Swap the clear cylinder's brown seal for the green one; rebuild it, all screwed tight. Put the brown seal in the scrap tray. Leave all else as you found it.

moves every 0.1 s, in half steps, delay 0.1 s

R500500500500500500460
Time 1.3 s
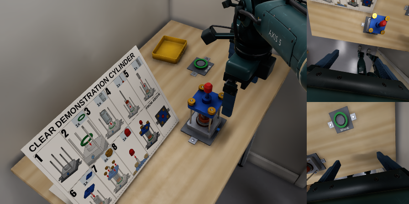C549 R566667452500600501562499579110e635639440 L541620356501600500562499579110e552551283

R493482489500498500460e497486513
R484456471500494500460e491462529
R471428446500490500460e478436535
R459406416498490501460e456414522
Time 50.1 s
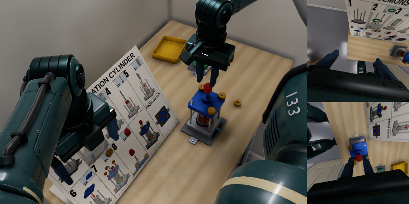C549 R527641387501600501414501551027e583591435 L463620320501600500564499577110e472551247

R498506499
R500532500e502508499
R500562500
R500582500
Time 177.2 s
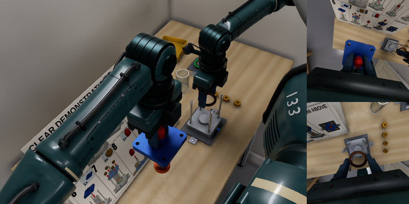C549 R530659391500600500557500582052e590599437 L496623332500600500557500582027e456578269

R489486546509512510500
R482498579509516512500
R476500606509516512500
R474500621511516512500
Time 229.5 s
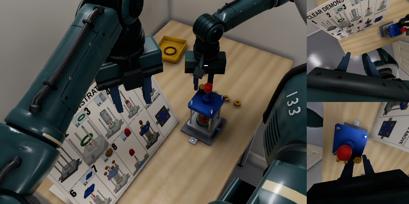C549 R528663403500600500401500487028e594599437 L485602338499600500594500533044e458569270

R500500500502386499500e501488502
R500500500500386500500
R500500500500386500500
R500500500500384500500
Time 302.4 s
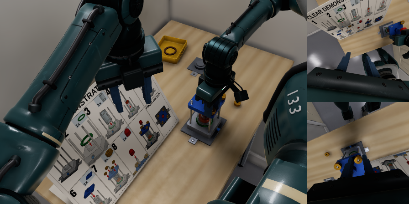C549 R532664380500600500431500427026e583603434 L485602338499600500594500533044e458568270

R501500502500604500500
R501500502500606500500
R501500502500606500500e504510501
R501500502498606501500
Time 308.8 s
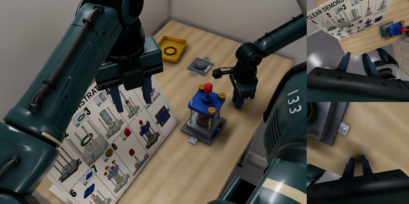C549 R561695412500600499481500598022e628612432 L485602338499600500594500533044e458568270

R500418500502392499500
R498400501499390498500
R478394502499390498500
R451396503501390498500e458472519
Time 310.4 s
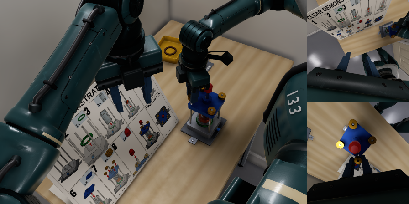C549 R519659389500600501532501405022e579602433 L485602338499600500594500533044e458568270

R500500500500498500500
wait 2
R501504502
R501510502498500501500
R502512499
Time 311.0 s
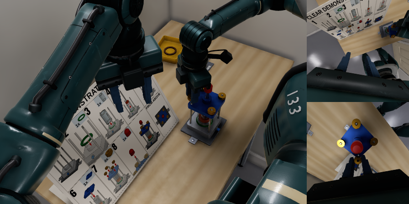C549 R519659389500600501535500406022e579602433 L485602338499600500594500533044e458568270

R502512499
R500512500
R500512500
R500510500
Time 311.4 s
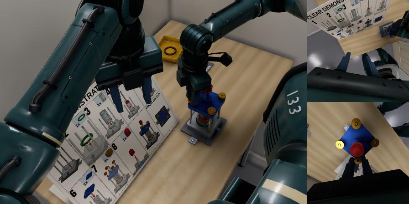C549 R519662389500600500535500406022e580603433 L485602338499600500594500533044e458568270

R500510500
R501512502
R500500500
hold
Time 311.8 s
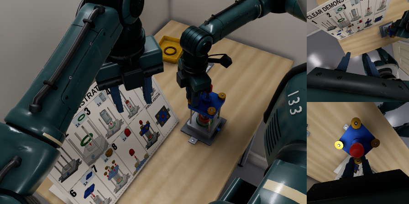C549 R519663389500600500535500407022e580604433 L486602338499600500594501533044e458568270

hold
hold
hold
hold
R501500502500548500500
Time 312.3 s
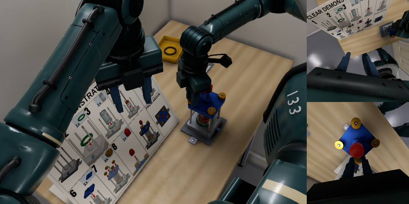C549 R519663389500600500535500406022e580604433 L485602338499600500594500533044e458568270

R501500502500596500500
R501500502500612500500
R499500502500614500500
R499500504500616500500
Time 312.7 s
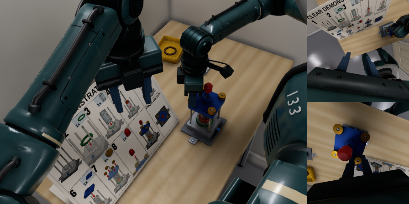C549 R519663389500600500469500405022e580607433 L485602338499600500594500533044e458568270

R499500504500616500500
R499502504500614500500
R502502506501614502500e504508499
R502502506501616502500
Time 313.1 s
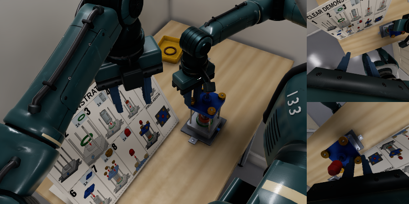C549 R519663388500600500412500453022e580610432 L485602338499600500594500533044e458568270

R502500506500616500500
R504500507500614500500
R504500507500614500500
R504502507500616500500
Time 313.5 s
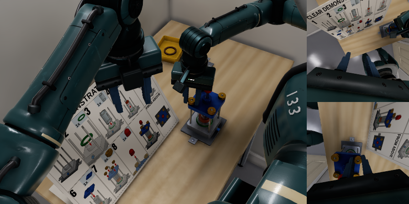C549 R518663388500600500412500548022e581614431 L485602338499600500594500533044e458568270

R506502507500616500500
R505502505501614498500
R505502505501614498500e501514496
R507502504499614498500
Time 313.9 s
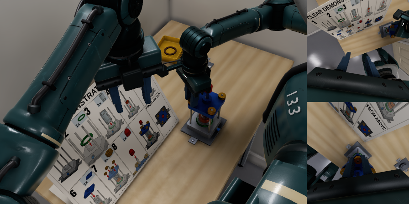C549 R518663389499600500470500595022e581617430 L485602338499600500594500533044e458568270

R507502504499614498500
R507502502499614498500e501510496
R507502502498614499500e502496501
R507502502498614499500
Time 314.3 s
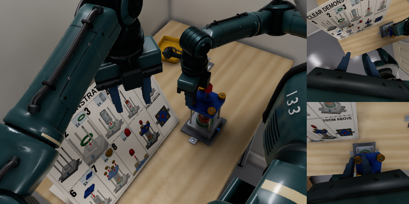C549 R518663389499600501554500584022e581620429 L485602338499600500594500533044e458568270

R506502500498614499500e502500501
R506500500498614499500e503496503
R504502501498614499500
R504502501498614501500
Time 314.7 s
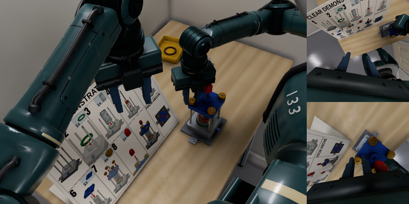C549 R519663389500600500600500502022e581621428 L485602338499600500594500533044e458568270

R504502501498608501500e504518493
R502502501500566500500
R502502501500522500500
hold
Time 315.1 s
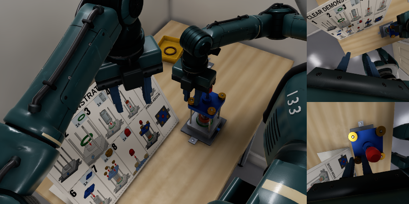C549 R519663389500600500583500444022e582623428 L485602338499600500594500533044e458568270

hold
R500500500500500500500
hold
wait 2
R500500500500450500515
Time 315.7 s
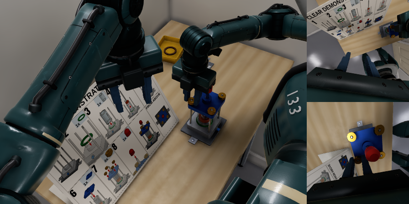C549 R519663389500600500582500443022e582623427 L485602338499600500594500533044e458568270

R502500499502402499506
R502502499502386499500
R500500500500384500500
R501500502500384500500e499472511
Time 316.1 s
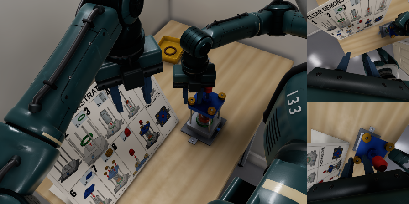C549 R519663389500600500600500509028e581620429 L485602338499600500594500533044e458568270

R501500502500386500500
R500500500500386500500
R501500498502384499500
R500498500502384499500
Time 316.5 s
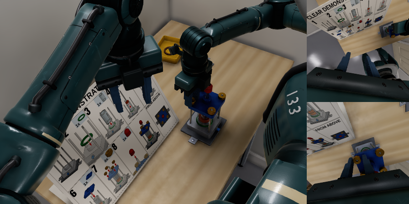C549 R519663389500600500556500583028e581616431 L485602338499600500594500533044e458568270

R500500500500386500500
R498500501500386500500
R500500500502386499500e497478505
R500500500502386499500
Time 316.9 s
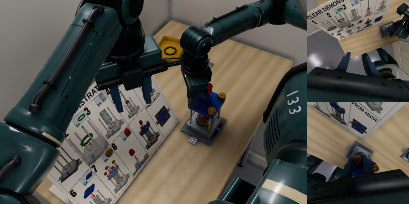C549 R519663389500600500472500596028e581612431 L485602338499600500594500533044e458568270

R500500500500384500500
R500500500499384498500
R500500500502386499500
R500500500500386500500
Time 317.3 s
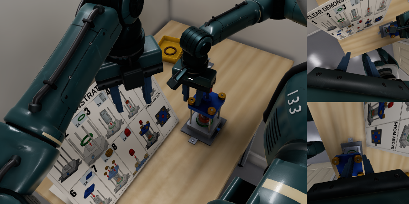C549 R519663389500600500408500539028e580609432 L485602338499600500594500533044e458568270

R500500500500384500500e499480504
R498498501500384500500
R500500500500386500500
R500500500500386500500
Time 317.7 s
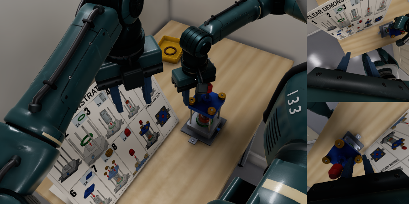C549 R519663389500600500411500454028e580605433 L485602338499600500594500533044e458568270

R500500500500384500500
R500500500501384502500
R500500500501386502500e499482502
R500500500502386499500
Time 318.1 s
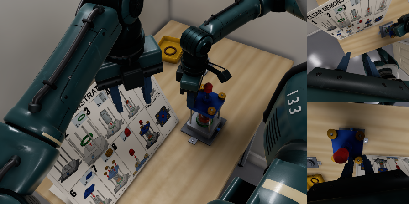C549 R519663389500600500490500401028e580602433 L485602338499600500594500533044e458568270

R500498500502394499500
R500500500500434500500
R500500500
R500500500500496500500
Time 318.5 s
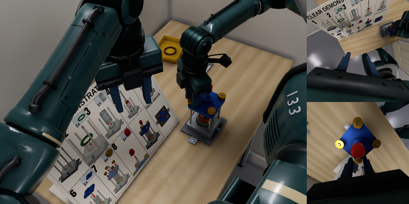C549 R519663389500600500540500408028e579600434 L485602338499600500594500533044e458568270

hold
hold
R500500500500550500472
R500500500498600501500
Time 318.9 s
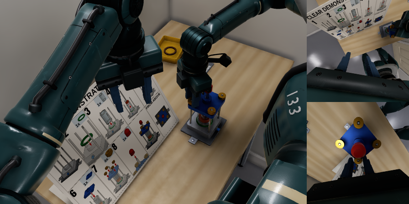C549 R519663389500600500536500407028e579600433 L485602338499600500594500533044e458568270

R500500500498614501500
R499500502500614500500
R499500502500616500500e502508499
R499500504500616500500
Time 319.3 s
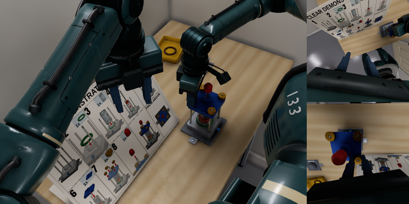C549 R519663389500600500452500412022e580603433 L485602338499600500594500533044e458568270

R501500504500616500500
R501500504500616500500
R502500506500614500500e504506501
R502500506500616500500
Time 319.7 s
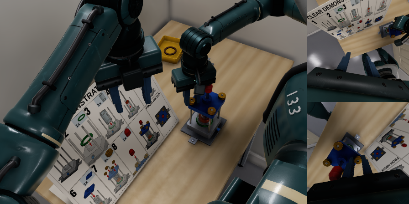C549 R519663389500600500402500481022e580606433 L485602338499600500594500533044e458568270

R502500506500616500500
R503500505500616500500
R503500505500616500500
R503500505500616500500
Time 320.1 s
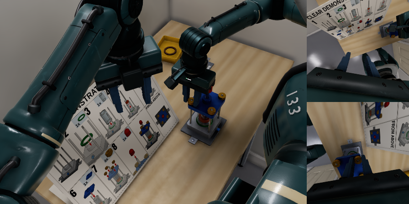C549 R518663389500600500423500564022e580609432 L485602338499600500594500533044e458568270

R505500505500616500500e504508499
R505500505500614500500
R505500505499614498500
R505500503499616498500
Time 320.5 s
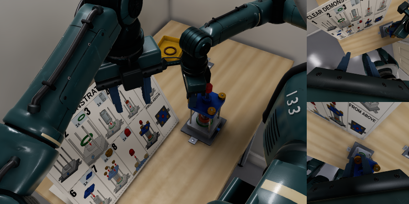C549 R518663389499600500500500600022e581612432 L485602338499600500594500533044e458568270

R507500502499616498500
R507500502498614499500
R507500502498614499500
R504500501498616499500
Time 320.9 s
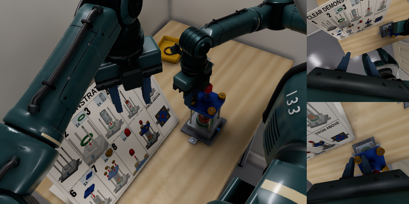C549 R518663389500600500584500555022e581617430 L485602338499600500594500533044e458568270

R504500501498616501500e502516493
R504500501500614500500
R504500501500614500500
R504500501500608500500
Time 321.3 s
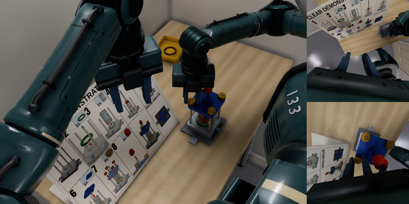C549 R519663389500600500598500481022e581620429 L485602338499600500594500533044e458568270

R502500501500566500500
R502500501500522500500
hold
hold
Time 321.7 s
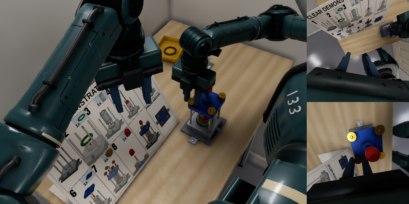C549 R519663389500600500582500443022e581624427 L485602338499600500594500533044e458568270

R502500501500450500515e502486508
R502500501500402500506
R502500499500384500500
R500500500500384500500
